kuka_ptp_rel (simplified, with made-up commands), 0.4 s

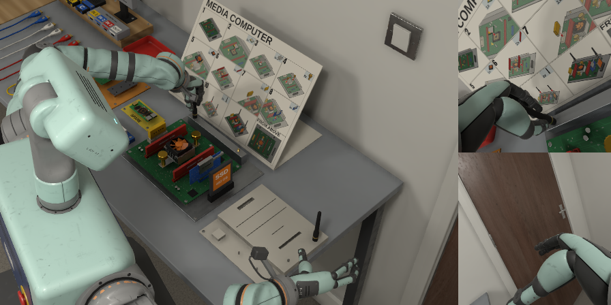R joints 1 14 -12 144 11 -72 111, 439 -176 257, 72 60 -34, 67 -74 11, 81, tips 13 -10 103, 18 89 104, 3 90 105. L joints 27 77 -38 93 61 -64 83, 493 496 83, 0 -1 -100, -85 -52 1, 14, tips 13 -26 104, 17 -53 106, 3 -53 105. Torso joints 289. Base. Camera -85 -733 1306, 34 61 -72, 88 -48 1

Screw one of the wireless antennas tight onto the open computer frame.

R: PTP_REL {A1 -0.03, A2 -0.04, A3 -0.06, A4 0.07, A5 -0.07, A6 -0.03, A7 -0.01}
L: PTP_REL {A1 10.23, A2 -13.85, A3 0.26, A4 -10.13, A5 11.74, A6 -46.38, A7 53.76}
L: GRIP(6.8)
L: SET_thumb({thumb_x 0.1, thumb_y -4.2, thumb_z 0.0})
L: SET_index({index_x 0.0, index_y 5.9, index_z 0.0})
L: SET_middle({middle_x 0.0, middle_y 5.9, middle_z -0.1})
